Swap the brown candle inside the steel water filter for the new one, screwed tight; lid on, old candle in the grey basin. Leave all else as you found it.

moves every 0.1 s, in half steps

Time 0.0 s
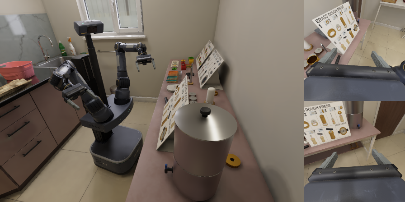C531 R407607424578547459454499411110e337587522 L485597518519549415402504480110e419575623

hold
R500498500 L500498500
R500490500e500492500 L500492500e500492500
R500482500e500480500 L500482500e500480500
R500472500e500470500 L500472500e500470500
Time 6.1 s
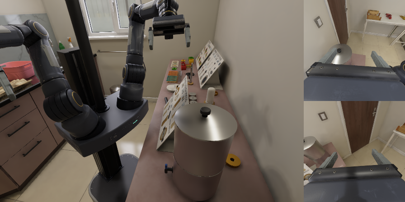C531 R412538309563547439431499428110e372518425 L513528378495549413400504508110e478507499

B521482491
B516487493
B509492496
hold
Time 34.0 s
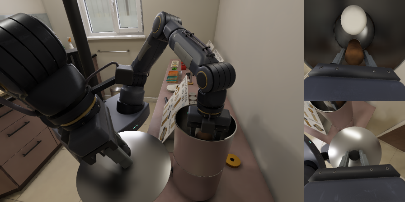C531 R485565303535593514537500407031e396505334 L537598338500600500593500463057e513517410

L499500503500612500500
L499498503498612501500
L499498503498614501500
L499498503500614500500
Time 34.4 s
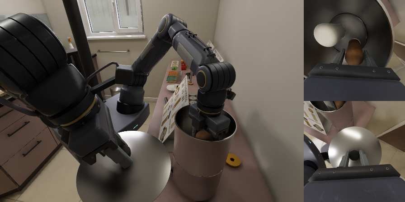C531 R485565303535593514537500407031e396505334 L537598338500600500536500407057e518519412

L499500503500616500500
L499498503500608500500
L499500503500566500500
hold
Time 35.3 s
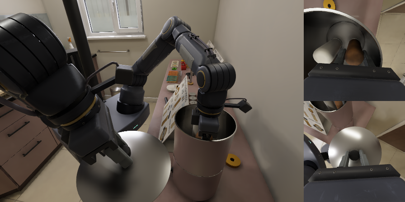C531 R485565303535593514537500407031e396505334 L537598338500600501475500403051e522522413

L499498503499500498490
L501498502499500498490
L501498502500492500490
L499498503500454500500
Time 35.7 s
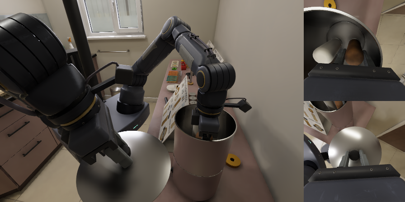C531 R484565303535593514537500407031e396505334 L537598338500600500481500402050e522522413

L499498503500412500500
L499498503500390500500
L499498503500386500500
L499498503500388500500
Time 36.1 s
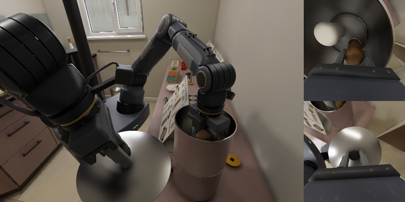C531 R484565303535593514537500407031e396505334 L537598338500600500556500417050e518519412

L499498503500388500500
L499498503500384500500
L499498503500384500500
L499498503500386500500
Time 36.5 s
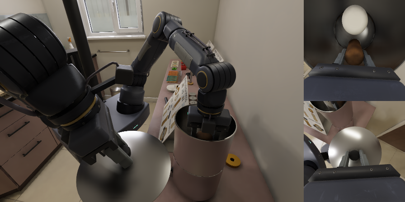C531 R485565303535593514537500407031e396505334 L537598338500600500599500487050e513517410

L499498503500386500500e470490484
L499498503500386500500
L499498503500386500500
L499498503500386500500
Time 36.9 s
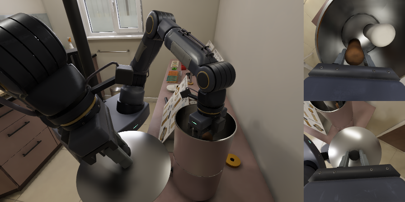C531 R485565303535593514537500407031e396504334 L537598338500600500576500565050e507515407

L499498503500386500500
L499498503500388500500
L499498503500388500500
L499498503500388500500
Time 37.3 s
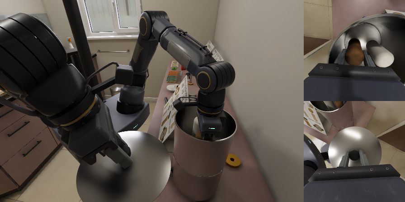C531 R485565303535593514537500407031e396504334 L537598338500600500504500600050e501514404

L499498503500388500500
L499498503500386500500
L499498503500386500500
L499498503500388500500
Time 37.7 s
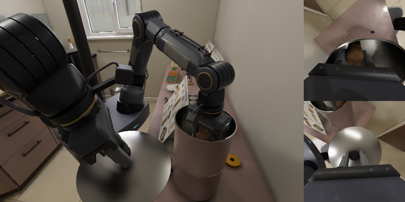C531 R484565303535593514537500407031e396504334 L537598338500600500428500569050e496514400

L499498503500386500500
L499498503500388500500
L499498503500396500500
L499498503500434500500
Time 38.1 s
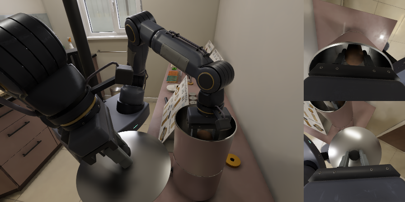C531 R484565303535593514537500407031e396504334 L537598338500600500400500507050e490515397

L499498503500472500500
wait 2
L499498503500500500510
L499498503500500500507
hold
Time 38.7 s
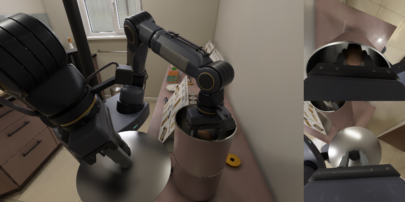C531 R485565303535593514537500407031e396504334 L537598338500600500400500494050e489516396

hold
hold
hold
L501500504500508500500
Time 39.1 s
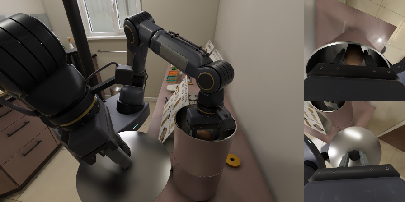C531 R484565302535593514537500407031e396504334 L537597338500600500400500495057e489516396

L501500504500548500500
L500498504500588500500
L500498504500608500500
L499498503500614500500
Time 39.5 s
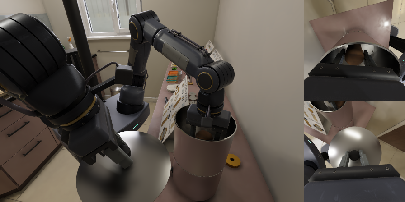C531 R484565303535593514537500407031e396504334 L537598338500600500416500555057e493515399

L499500503500614500500
L499498503500614500500
L500498504500612500500
L501498502501612502500
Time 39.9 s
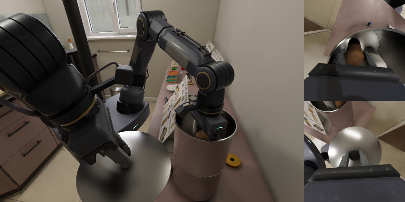C531 R484565303535593514537500407031e396504334 L537598338500600500485500599057e499514403

L501498502501612502500
L499498503500614500500
L500498504500614500500
L499500503500614500500
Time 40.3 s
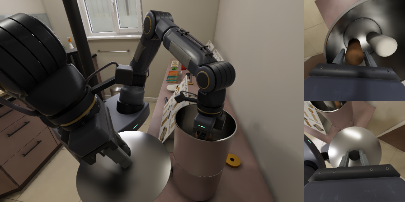C531 R484565303535593514537500407031e396504334 L537598338500600500564500577057e505515406

L499500503498614501500
L499498503498612501500
L500498504500614500500
L499498503500614500500
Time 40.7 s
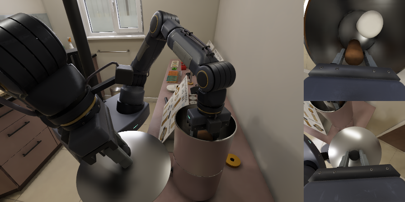C531 R485565303535593514537500407031e396504334 L537598338500600500600500505057e511516409

L499498503500614500500
L499498503500614500500
L499500503500612500500
L499500503500612500500
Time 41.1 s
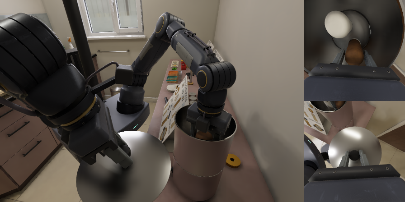C531 R485565303535593514537500407031e396504334 L537598338500600500570501429057e516518411

L499498503500614500500
L499498503500612500500
L499500503498612501500
L499500503498606501500
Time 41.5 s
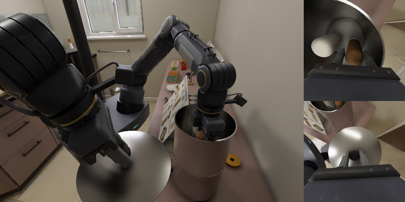C531 R484565303535593514537500407031e396504334 L537598338500600500505500400057e521521413

L499498503500568500500
L499498503499524498500
hold
L499498503500500500460
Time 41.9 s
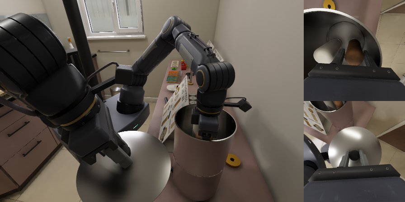C531 R484565303535593514537500407031e396504334 L537598338500600500475500403057e522522414

L499498503500500500460
L499500503500498500460
hold
L499498503500500500460
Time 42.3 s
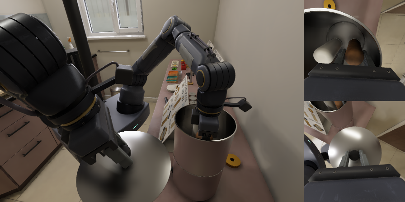C531 R485565303535593514537500407031e396504334 L537598338500600500475500403051e522522413

L499498503500500500490
L499498503500492500490
L499498503500454500490
L499498503500412500500
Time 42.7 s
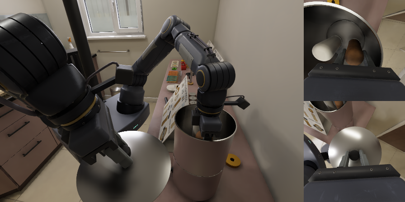C531 R485565303535593514537500407031e396504334 L537598338500600500497500400050e521521413

L499498503500392500500
L499498503500386500500
L499498503500386500500e473488487
L499498503500386500500
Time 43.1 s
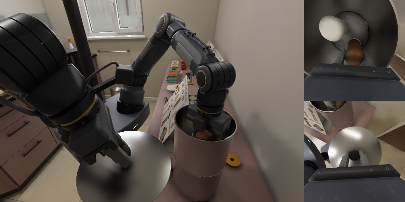C531 R485565303535593514537500407031e396504334 L537597338500600500573500431050e516518411

L499498503500386500500
L499498503500388500500
L499498503500386500500
L499498503500384500500
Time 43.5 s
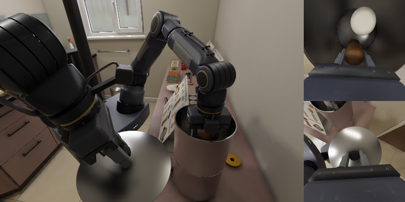C531 R485565303535593514537500407031e396504334 L537597338500600500600500496050e511516409

L499498503500384500500
L499498503500386500500
L499498503500386500500
L499498503500386500500
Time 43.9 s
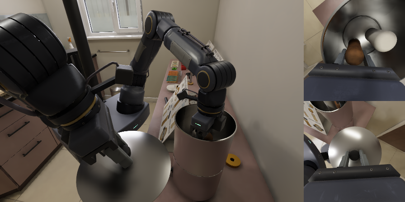C531 R485565303535593514537500407031e396504334 L537597338500600500561500579050e506515406

L499498503500388500500
L499498503500386500500
L499498503500386500500
L499498503500388500500
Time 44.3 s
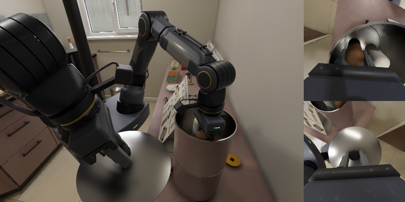C531 R484565303535593514537500407031e396504334 L537597338500600500483500599050e500514403

L499498503500388500500
L499498503500386500500
L499498503500386500500
L499498503500388500500
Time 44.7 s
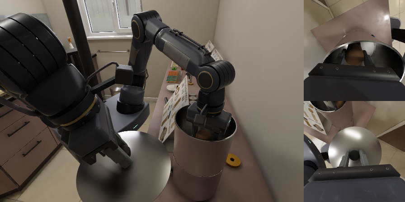C531 R484565303535593514537500407031e396504334 L537597338500600500416500554050e495514400

L499498503500388500500e466510474
L499498503500392500500
L499498503500434500500
L499498503500474500500
